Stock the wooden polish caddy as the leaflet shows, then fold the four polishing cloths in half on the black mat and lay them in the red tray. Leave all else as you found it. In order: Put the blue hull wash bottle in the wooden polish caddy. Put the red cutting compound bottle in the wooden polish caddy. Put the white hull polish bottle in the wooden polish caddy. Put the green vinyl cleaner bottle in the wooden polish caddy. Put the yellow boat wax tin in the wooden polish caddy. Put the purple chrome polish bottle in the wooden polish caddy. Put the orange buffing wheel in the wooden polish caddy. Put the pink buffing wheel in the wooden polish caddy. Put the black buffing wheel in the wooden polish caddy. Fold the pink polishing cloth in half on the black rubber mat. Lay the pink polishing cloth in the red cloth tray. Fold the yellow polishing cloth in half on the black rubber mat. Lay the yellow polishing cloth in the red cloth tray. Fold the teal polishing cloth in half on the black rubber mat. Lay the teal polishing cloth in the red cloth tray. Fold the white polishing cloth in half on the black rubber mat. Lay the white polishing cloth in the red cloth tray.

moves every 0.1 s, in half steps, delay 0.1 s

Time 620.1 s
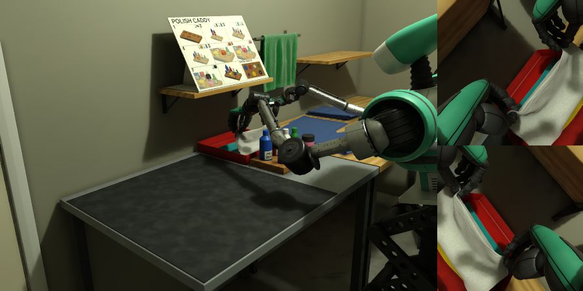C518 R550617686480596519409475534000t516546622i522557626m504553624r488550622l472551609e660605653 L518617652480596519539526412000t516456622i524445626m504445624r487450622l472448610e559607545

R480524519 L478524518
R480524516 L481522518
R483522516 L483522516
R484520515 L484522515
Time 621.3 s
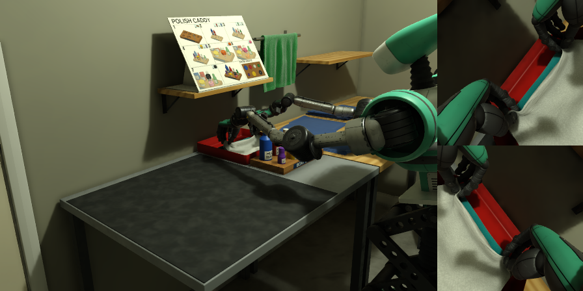C518 R538632697480596519409475534000t516546622i522557626m504553624r488550622l472551609e646599646 L506632662480596519539526412000t516456622i524445626m504445624r487450622l472448610e565600558

R499502501
hold
hold
hold
hold
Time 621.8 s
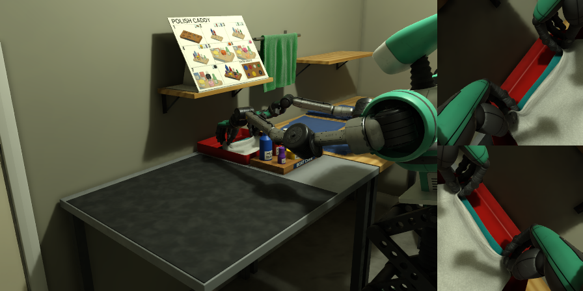C518 R538633697480596519409474534000t516546622i522557626m504553624r488550622l472551609e646598645 L506632663480596519539526412000t516456622i524445626m504445624r487450622l472448610e565600559

R499500501 L500500500
R497498503 L497500503
R496498504500500503500 L496500504500500503500
R494500505 L494498505
R494500505501500501500 L494498505501498501500
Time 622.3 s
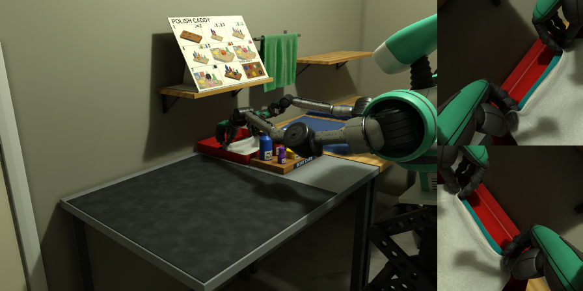C518 R537633698479596519410473534000t516546622i522557626m504553624r488550622l472551609e645597644 L505633663479596519539526412000t516456622i524445626m504445624r487450622l472448610e566598560

R494498505 L494498505503498503500t502480491m501506498
R496498504501500501500t501514493i498487495m500496498r500501500l500501500 L497500503t501486494i497512495m501504498r500499500l500498500
R497498503t500501499i498495498m500501500r500505500l499506500 L497500503t500498500i497503498m500499500r500494500l500495500
R499498501501500501500t499491502i499501499m500504501r500507500l500506500 Lt499507502i497498500m500497501r500492500l500495499
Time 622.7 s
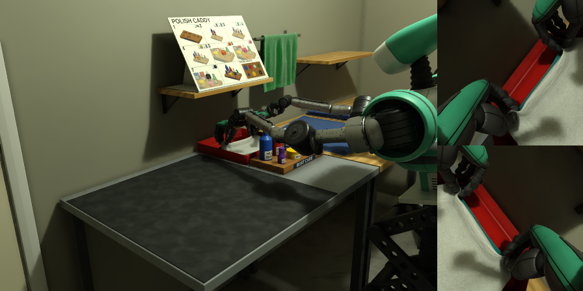C518 R536633699478596520410472533000t516545622i522557626m504553624r488550622l472552609e643596643 L504633665478595520539528412000t516456622i524445626m504445624r487450621l472448610e566597562

R499498501t499490502m500505501r500507500l500506500 L500498503t499509503i498497500m500497501r500492500l500495500
R499498501t500488503i500504500m500506501r500507500l500506500 L500498503501500501500t500511502i499495500m500496501r500494500l500494500
R497498500501500501500t500494501i500503500m500503500r500504500l500505500 Lt500506501i500497500m500498500r500497500l500495500
Rt500496500i500504500m500504500r500505500l500506500 L500498500t500504500i500496500m500496500r500496500l500494500
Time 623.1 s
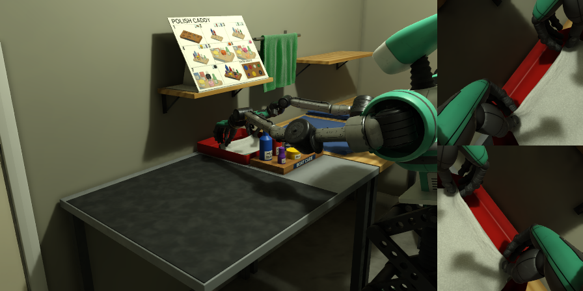C518 R535632700478595521410472533010t515534625i521559625m504559626r488559622l472560609e643595643 L503633665477595521539528413011t515466625i521441625m504441626r487440621l472440609e567597562

R499500501i500502501m500502500r500502500l501503500 L499498501t500501500i500499500m500498500r500498500l500497500
Rt500497500i500504501m500504500r500504500l501504500 Lt500503500i500496500m500496500r500496500l500495500
R500496500i500502500m500502500l500502500 L501496501501500501500t500502500i500498500m500498500r500498500l500498500
R500490497t500496500i500503500m500503500r500504500l500504500 L501492499t500504500i500496500m500496500r500496500l500496500
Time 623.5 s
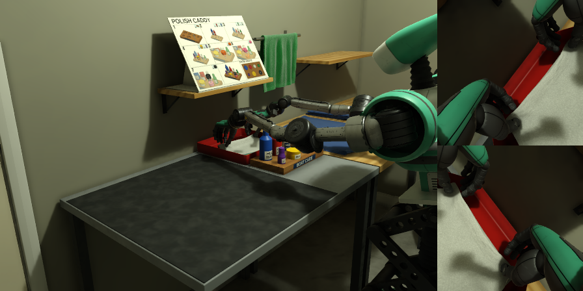C518 R535633700477595521410471533017t515531624i521563626m504563625r488563622l473565609e642595643 L503633666477595521539528413017t515469625i521438625m504437625r487437621l472435609e567596562

R502484496501500501500t500498500i500501500r500502500l500502500 L503486497t500502500i500499500m500499500r500499500l500498500
R506478495t500497500i500503500m500503500r500503500l500503500 L506478495t500503500i500497500m500497500r500497500l500497500
R509476495 L509474495
R507474493t500497500i500503500m500503500r500502500l500503500 L507474493t500503500i500497500m500497500r500497500l500497500
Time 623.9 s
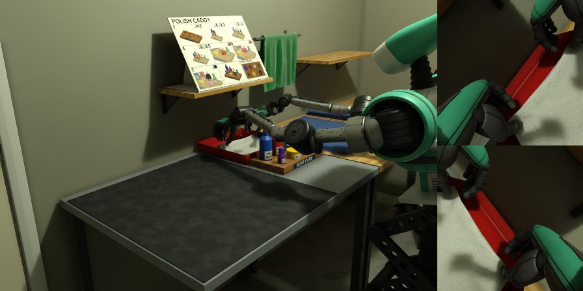C518 R536629699477595522410470533023t515528624i521565626m504566625r488567622l473568609e645596645 L504629665477595521539529413023t515472625i521435625m504434625r487434621l472432609e565597560

R507474493t500498500 L507474493r500499500l500498500
R506478495i500502500r500501500 L506480495i500498500r500499500l500498500
R504484496 L504484496i500499500m500499500r500499500
hold
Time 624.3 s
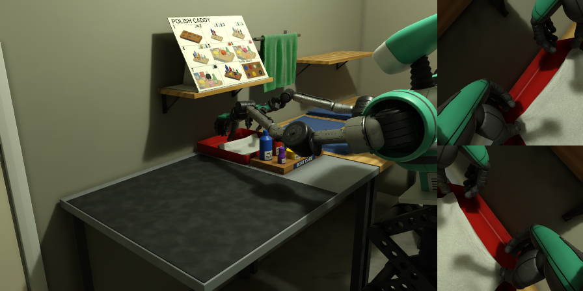C518 R537625698477595522410470533027t515526624i521568626m504568625r488568622l473571609e646597646 L505625664476595521539529413027t515474625i521432625m504432625r487432621l472430609e564598559

hold
R500498500
hold
hold
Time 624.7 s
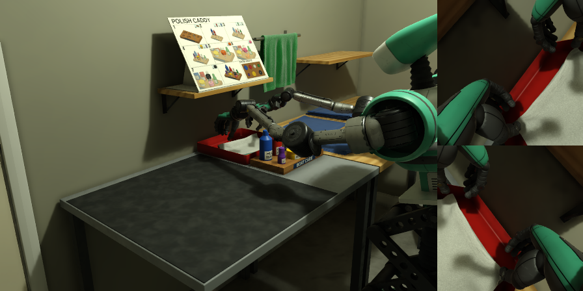C518 R537624698477595522410470533028t515526624i521569626m504568625r488568622l473571609e646597646 L505624664477595521539529413028t515474625i521432625m504432626r487431621l472429609e564598559

hold
R506496495t500499500r500501500 L506494495t500501500
R513490488499500499500t500498500i500501500m500501500r500502500l500501500 L513488488t500502500i500499500m500499500r500499500l500499500
R525480477497500497500 L525480477499500499500
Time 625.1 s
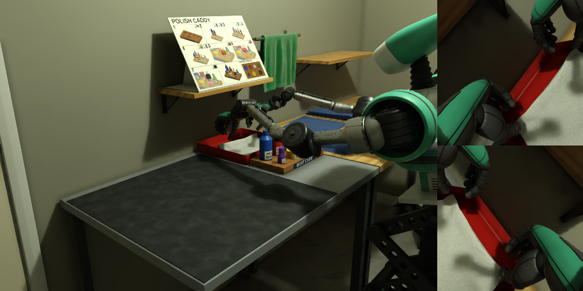C518 R538623697477595521410471533028t515525624i521569626m504568625r488569622l473571609e648598647 L507623663477595521539529413029t515475625i521432625m504431626r487431621l472429609e563600557

R535472467497500497500t500498500i500502500m500502500r500502500l500502500e539518524 L533472468497500497500t500502500i500498500m500498500r500498500l500498500
R545464460497502497500e546518528 L544464459496500496500
R551458455496502496500t500498500i500502500m500502500r500502500l500502500 L551458452497500494500t501502500i500498500m500498500r500498500l500498500e479516454
R554456452495500494500t501498500i500502500m500502500l500502500 L552454448496500493500t501502500i500498500m500498500r500498500l500498500
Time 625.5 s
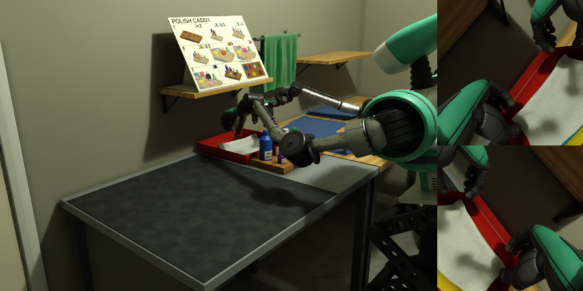C518 R547616689479596520410473535032t514523624i521571626m504570625r488571622l472573609e657602653 L515616655479596520540527412033t515477625i521430625m504429626r487429622l472427609e560605548

R554450452495500494500m500502500l500502500 L550452448495500494500
R554450455495502494500t500496500i500503500m500504500r500503500l500504500 L547450448495498494500t500504500i500496500m500496500r500496500l500496500
R551448458495502494500t500498500i500502500m500502500r500502500l500502500 L541448450495498494500t500502500i500498500m500498500r500498500l500498500
R543452465495502494500t500495500i500504500m500504500r500505500l500505500 L535452456495498494500t500505500i500496500m500496500r500496500l500495500
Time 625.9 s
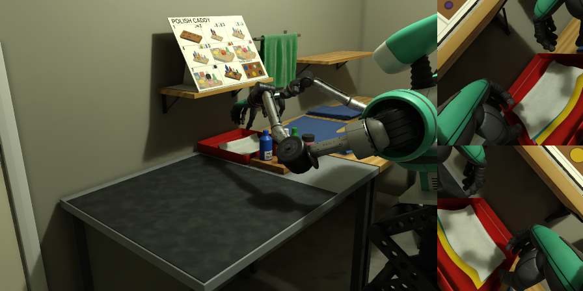C518 R558605679483597517410478536039t515520624i521574626m504574626r487574622l472576609e664602656 L525605644482597517542523412039t515480625i521426626m504426626r487425622l472424609e557605542

R536458471t500498500i500502500m500502500r500502499l500502500 L528458463t500502500i500499500m500499500r500499500l500498500
R525468480497500497500t500496500i500503500m500503500r500503499l500503500 L519468474496500496500t500504500i500497500m500497500r500497500l500497500
R516480488496500498500m500502500r500502500 L512480483t500502500
R507490496 L506490492
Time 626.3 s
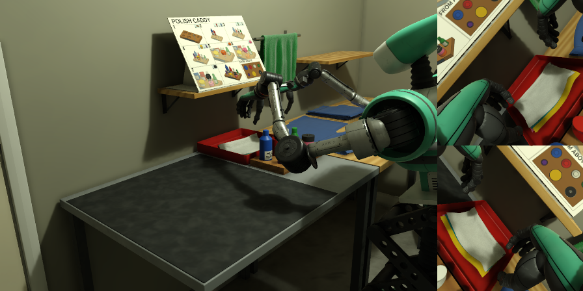C518 R564598674484598514410480538045t515517624i521577626m504577626r487577621l472579609e665601657 L530598638484598514543520412046t515483625i521423626m504423626r487423622l472421609e555604540

R501496499l500501500
hold
L500500500
R501498499i500501500m500501500l500501500 Lt500501500i500499500m500499500r500499500l500499500
R504496499 L502496496
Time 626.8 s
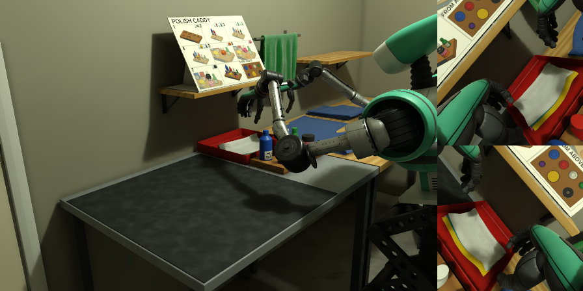C518 R564598674485598514409480538047t515516624i521577626m504578626r487578622l472580609e665601657 L530598637485598514543519412047t515484625i521423626m504423626r487422622l472420609e555604540

R509490497501500501500t500498500i500502500m500502500r500502500l500502500 L503490492503500500500t500502500i500498500m500498500r500498500l500498500
R516482496504500502500i500502500m500502500l500502500 L503482486504498502500t500502500i500498500m500498500r500498500l500498500
R523476495506500503500t500498500i500502500r500502500 L506476480504498504500t500502500i500498500r500498500
R527468494504500504500t500496500i500504500m500503500r500504500l500503500 L509468475504500504500t500504500i500496500m500497500r500496500l500496500
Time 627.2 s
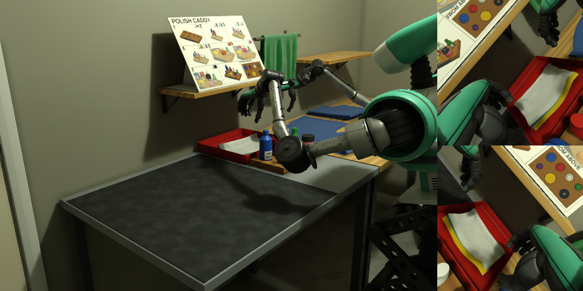C518 R566595673484597516410479537050t515514624i521579626m504580626r487580622l472582609e667600658 L530595635484597516544521413051t515486625i521421626m504420626r487420622l472418609e554604538

R531466492504502504500t500498500i500502500m500502500r500502500l500502500 L509466469505500506500t500502500i500498500m500498500r500498500l500498500
R533464491505500506500t500495500i500505500m500505500r500505500l500504500 L509464466505500506500t500505500i500495500m500495500r500495500l501496500
R533464491505500506500t500498500i500502500m500502500r500502500l500502500 L509466466505500506500t500502500i500498500m500498500r500498500l501498500
R536468491505500506500t500494500i500505500m500505500r500505500l501502500 L511470465504500504500t500506500i500495500m500494500r500495500l501498500
